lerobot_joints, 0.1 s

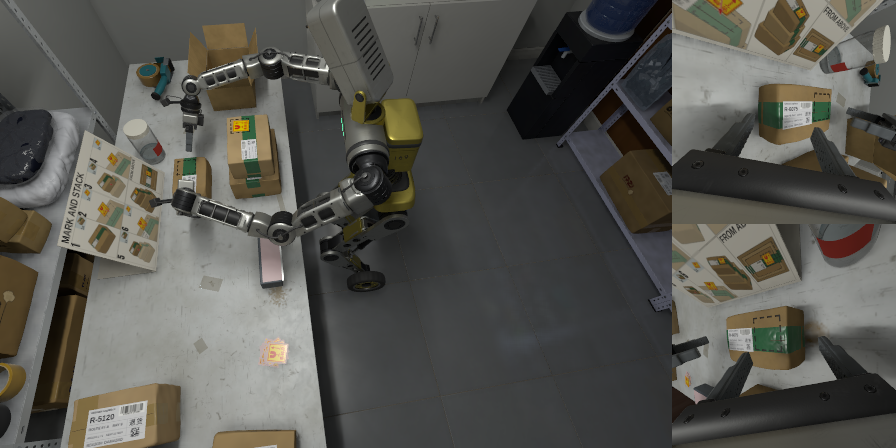R joints 89 23 -99 40 124 -61 -2, 666 -152 131, 26 51 -82, 23 -86 -46, 92. L joints 61 12 -29 55 61 -78 15, 650 82 133, 32 -58 -75, -15 -81 57, 78. Torso joints 340. Base. Camera 222 758 1138, -7 -47 -88, -100 8 3
{"right_j1.pos": 88.7, "right_j2.pos": 22.8, "right_j3.pos": -98.6, "right_j4.pos": 39.6, "right_j5.pos": 124.3, "right_j6.pos": -60.9, "right_j7.pos": -1.7, "right_grip.pos": 84, "left_j1.pos": 60.9, "left_j2.pos": 11.9, "left_j3.pos": -29.4, "left_j4.pos": 55.1, "left_j5.pos": 61.5, "left_j6.pos": -77.6, "left_j7.pos": 15.5, "left_grip.pos": 71, "t1.pos": 339.5, "forward.pos": 0.0, "left.pos": 0.0, "turn_left.pos": 0.0}

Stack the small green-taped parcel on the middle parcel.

{"right_j1.pos": 85.3, "right_j2.pos": 21.3, "right_j3.pos": -100.6, "right_j4.pos": 36.8, "right_j5.pos": 126.9, "right_j6.pos": -57.7, "right_j7.pos": -5.4, "right_grip.pos": 84, "left_j1.pos": 58.0, "left_j2.pos": 11.4, "left_j3.pos": -29.4, "left_j4.pos": 52.6, "left_j5.pos": 61.1, "left_j6.pos": -73.8, "left_j7.pos": 12.1, "left_grip.pos": 71, "t1.pos": 340.6, "forward.pos": 0.0, "left.pos": 0.0, "turn_left.pos": 0.0}
